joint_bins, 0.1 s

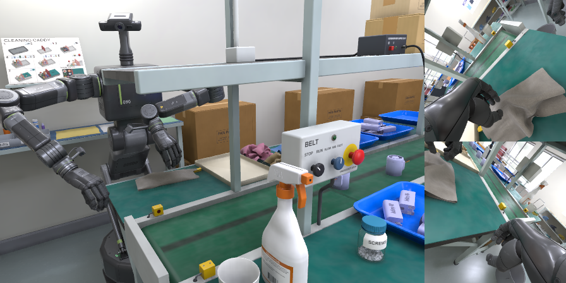R joints 85 63 -110 90 114 -19 -36, 528 -291 16, 11 11 -99, 73 66 16, 30, tips 15 24 124, 21 69 126, 4 69 125, -12 70 122, -28 72 109. L joints 89 13 -106 110 40 -93 100, 439 2 65, 5 18 -98, -100 1 -5, 17, tips 15 -31 124, 21 -62 125, 4 -63 125, -13 -63 122, -28 -65 109. Torso joints 246. Base. Camera 1483 -398 461, -83 48 -27, 51 86 -5

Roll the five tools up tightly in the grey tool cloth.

128 128 128 128 128 128 128 80 128 128 128 128 128 128 128 128 128 128 128 128 128 128 128 127 130 125 134 121 128 132 26 128 128 128 128 128 128 128 129 128 128 128 128 128 128 128 128 128 128 128
